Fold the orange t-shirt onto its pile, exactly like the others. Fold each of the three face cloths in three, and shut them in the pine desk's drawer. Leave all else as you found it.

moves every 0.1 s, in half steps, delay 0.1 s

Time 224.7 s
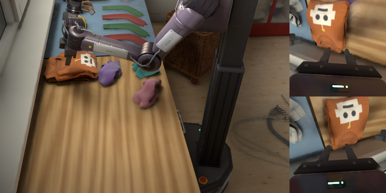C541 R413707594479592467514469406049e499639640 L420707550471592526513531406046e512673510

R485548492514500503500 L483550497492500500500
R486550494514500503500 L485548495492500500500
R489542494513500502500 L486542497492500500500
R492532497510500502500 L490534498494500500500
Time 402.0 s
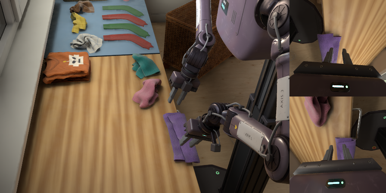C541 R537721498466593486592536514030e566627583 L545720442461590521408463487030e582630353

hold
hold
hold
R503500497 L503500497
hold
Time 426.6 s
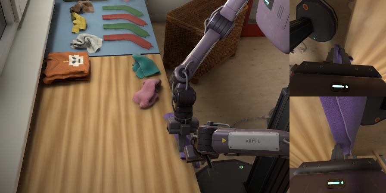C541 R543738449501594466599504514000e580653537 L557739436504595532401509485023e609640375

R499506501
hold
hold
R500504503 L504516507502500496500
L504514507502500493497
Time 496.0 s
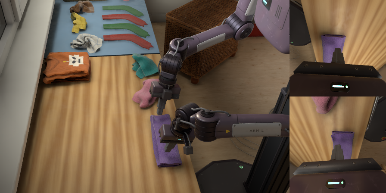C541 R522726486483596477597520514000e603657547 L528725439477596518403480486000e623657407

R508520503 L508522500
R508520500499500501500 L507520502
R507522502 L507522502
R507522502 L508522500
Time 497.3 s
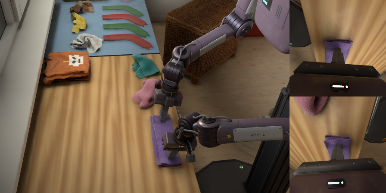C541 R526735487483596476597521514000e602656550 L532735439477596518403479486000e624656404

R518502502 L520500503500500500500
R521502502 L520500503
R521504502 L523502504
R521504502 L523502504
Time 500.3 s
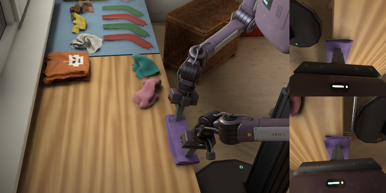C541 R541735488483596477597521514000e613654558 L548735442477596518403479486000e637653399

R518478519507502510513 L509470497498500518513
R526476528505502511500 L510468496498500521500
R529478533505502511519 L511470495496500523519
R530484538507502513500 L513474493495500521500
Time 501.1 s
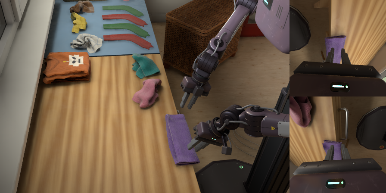C541 R551728501467593486593535513028e616642580 L552724440450586514413452487025e648643384

R528522539507504516505 L513494496498500516500
R526526536507504516500 L513494499498500516500
R520530533505504514503 L513496499497500514505
R513530523505502511500 L513496499497500514500
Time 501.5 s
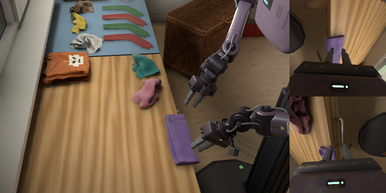C541 R556732508457590490589544513033e616639583 L554723440442580513419443488025e650641383

R507530513504502510500 L513496496498498516503
R501530507 L514498498498500516500
R500532503 L514498500498500516500
R497534503 L514498500498500516500
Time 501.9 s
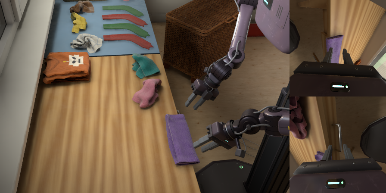C541 R558739512451587493586550513036e617641580 L556722439433574512425434489033e653640383

R493536501 L514498500497500514505
R489538500 L514498500497500514500
R486536500 L513498502498500513500
R492520500 L508498500500500508500
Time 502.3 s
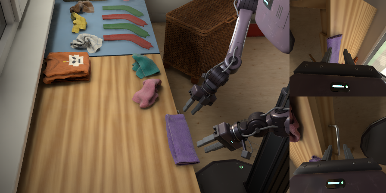C541 R556747512451587493586550513036e616644576 L559722439426566510433426491038e656639384

hold
hold
R501500501
R501502501500500500496
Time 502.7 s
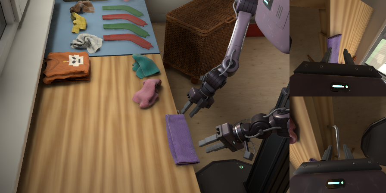C541 R555750512451587493586549513036e616645575 L560722439423563510436424491038e657639384

R499504499
R497506497
R496508498
R496510498
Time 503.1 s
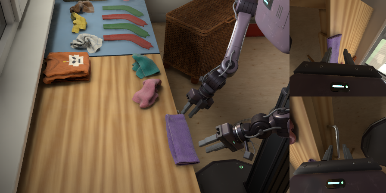C541 R554751512451587493586549513032e615646574 L560722439423563510436424491038e657639384

R496510498
R496508498500500500497
R494506497
R496508498
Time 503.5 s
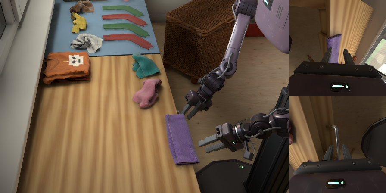C541 R553754512451587493586549513029e615647572 L560722440423563510436424491038e657639384

R497510500
R496510498
R496508498
R496508498
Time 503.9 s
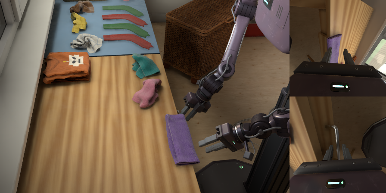C541 R552756511451587493586549513029e614648571 L560722439423563510436424491038e657639384

R496508498
R496508501
R494508500499500501497
R496508498
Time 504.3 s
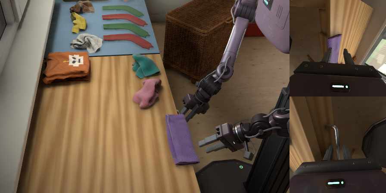C541 R550758511451587493586550512029e613649569 L560722439423563510436424491038e657639384

R497510500
R497510500
R496508498
R496508498
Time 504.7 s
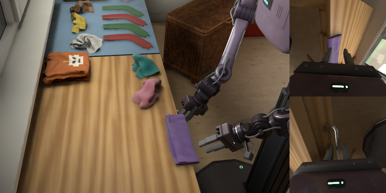C541 R549760511451587493586550512026e612650568 L560722439423563510436424491038e657639384

R494508500
R496508501
R497506500
hold
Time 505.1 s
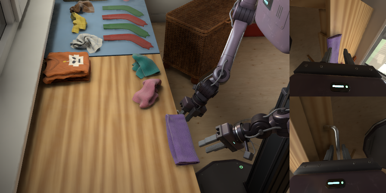C541 R548762511451587493586550512026e611651566 L560722439423563510436424491038e657639384

hold
hold
R503500500500500500474
hold
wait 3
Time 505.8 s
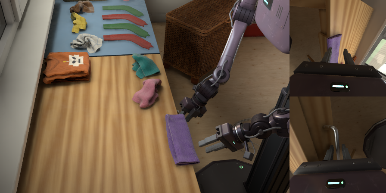C541 R548762511451587493586550512024e611651565 L560722439423563510436424491038e657639384

hold
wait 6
R504498502
R507498502
R510498502
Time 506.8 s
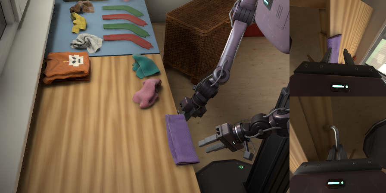C541 R548762511451587493586550512012e611651566 L560722439423563510436424491038e657639384

R517498503
R523498504
R527498505
R530498505
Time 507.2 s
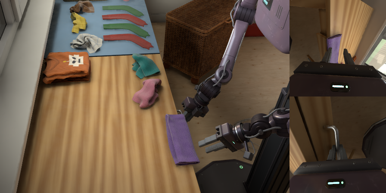C541 R551762511451587493586550512012e613650566 L560722439423563510436424491038e657639384

R535498505
R539498507
R542498507
R544498508
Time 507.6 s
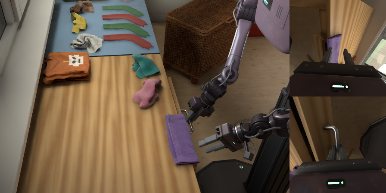C541 R559762512451587493586550512012e617649568 L560722439423563510436424491038e657639384

R546498509
R548498510
R548498510
R548498510
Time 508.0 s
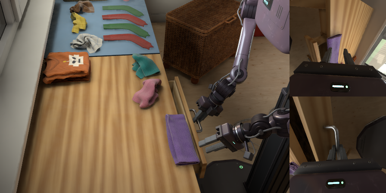C541 R569762513451587493586550512012e621648569 L560722439423563510436424491038e657639384

R551498510
R549500511
R549500511
R546500511
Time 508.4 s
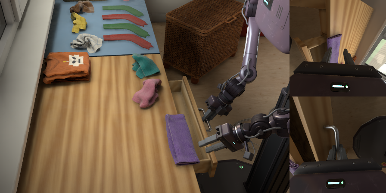C541 R578762515451587493586550512012e625646570 L560722439423563510436424491038e657639384

R546500511
R544500511
R541500511
R535500511
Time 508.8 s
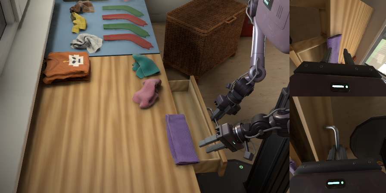C541 R588762516450586492586550512012e628645570 L560722439423563510436424491038e657639384

R532500511
R529500511
R524500511
R517500509
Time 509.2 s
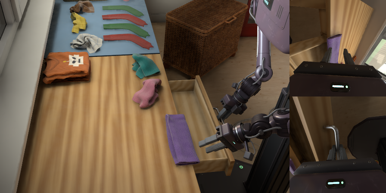C541 R595762517450586492586550512012e631644570 L560722439423563510436424491038e657639384

R511500509
R507500507
hold
hold
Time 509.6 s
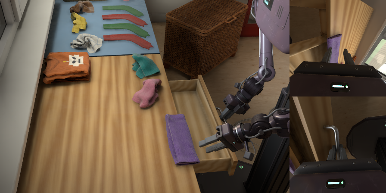C541 R597762517450586492586550512012e632644570 L560722439423563510436424491038e657639384

hold
R504500507
R508500509
R512500507
R514500509
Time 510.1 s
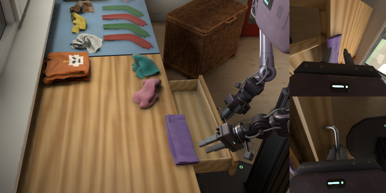C541 R599762517450586492586550512012e633644570 L560722439423563510436424491038e657639384

R514500509
R511500509
R511500509
R511500509
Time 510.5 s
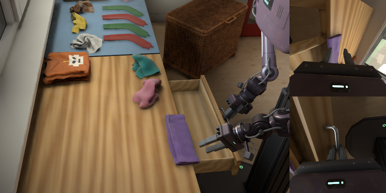C541 R601762518450586492586550512012e634644570 L560722439423563510436424491038e657639384

R514500509
R514500509
R514500509
R511500509
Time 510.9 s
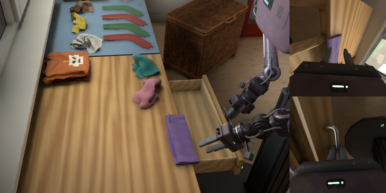C541 R604762518450587492586550512012e635643569 L560722439423563510436424491038e657639384

R511500509
R511500509
R514500509
R514500509
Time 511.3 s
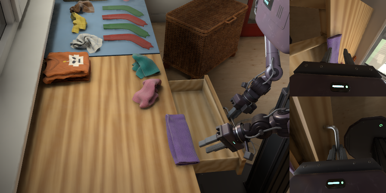C541 R606762518450587492586550512012e636643569 L560722439423563510436424491038e657639384

R512500510
R511500509
R512500510
R514500509
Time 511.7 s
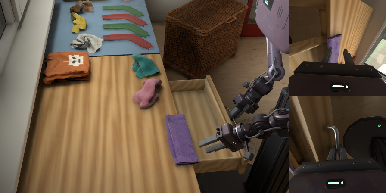C541 R608762519450587492586550512012e636643569 L560722439423563510436424491038e657639384

R512498510
R511498509
R511498509
R512498510
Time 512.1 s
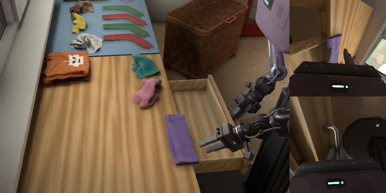C541 R611762519451587492586550512012e638643568 L560722439423563510436424491038e657639384

R512498510
R512498510
R512498510
R512498510
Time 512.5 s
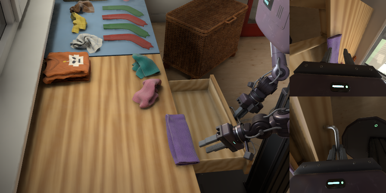C541 R614762519451587492586550512012e639642568 L560722439423563510436424491038e657639384

R511498509
R511498509
R512498510
R512498510
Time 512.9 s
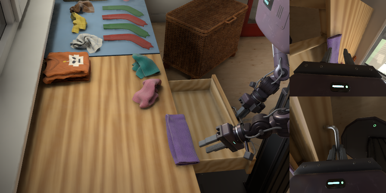C541 R616762520451587492586550512012e640642567 L560722439423563510436424491038e657639384

R512498510
R512498510
R512498510
R511498509
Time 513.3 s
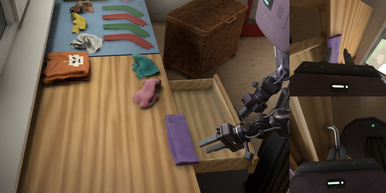C541 R619762520451587492586550512012e641642567 L560722439423563510436424491038e657639384

R512498510
R512498510
R512498510
R512498510
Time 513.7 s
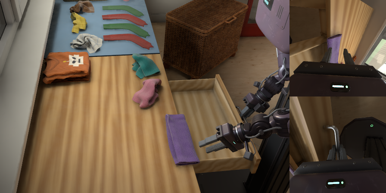C541 R621762520451587492586550512012e641642566 L560722439423563510436424491038e657639384

R512498510
R512498510
R512498510
R512498510
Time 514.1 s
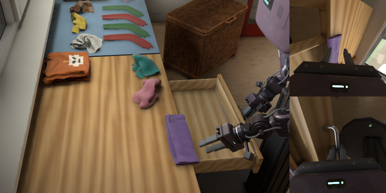C541 R623762521451587492586550512012e642641566 L560722439423563510436424491038e657639384

R512498510
R512498510
R512498510
R512498510
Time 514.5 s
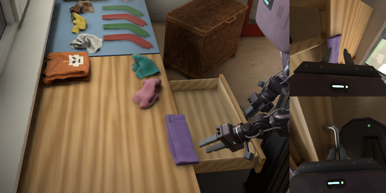C541 R626762521451587492586550512012e644641565 L560722439423563510436424491038e657639384

R510498510
hold
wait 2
R499500501500500500500
hold
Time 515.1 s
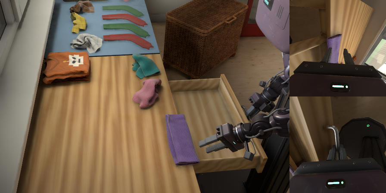C541 R627762521451587492586550512012e644641565 L560722439423563510436424491038e657639384

hold
hold
R500500500
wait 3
R501500504501500499510
R501498507503500500515
R503496509
R505492509503500500500
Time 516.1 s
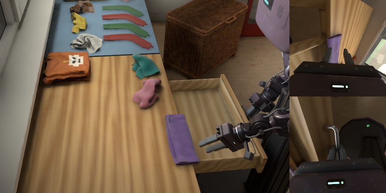C541 R627762521451587492586550512012e644641564 L560722439423563510436424491038e657639384

R515480510
R524468505501500499509
R523462504
R518456502
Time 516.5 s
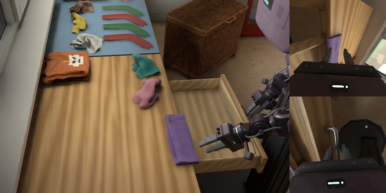C541 R631757523451587493586549513027e646637568 L560721440423563510436424491038e657639384

R508450500500500503500
R497448497497498503503
R492444497497498503500
R486438497497500503500
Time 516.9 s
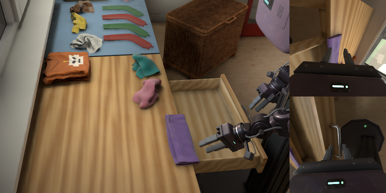C541 R633748522450587493586550513030e647633573 L560722439423563510436424491038e657639384

R483440494497498503500
R479448492497498506500
R475458491496498507500 L500500500500500503500
R468466486495498510503 L501502501498498504500
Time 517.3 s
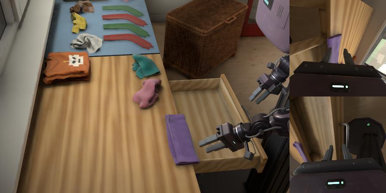C541 R629735521449585490584552513030e646628580 L560722440423563510436424491038e657639384

R454472480495498513500 L501504504498500504500
R441474476494496514504 L501504507498500507500
R429476471494496514500 L501506507498500507500
R423478468494496514505 L504508507500500506500
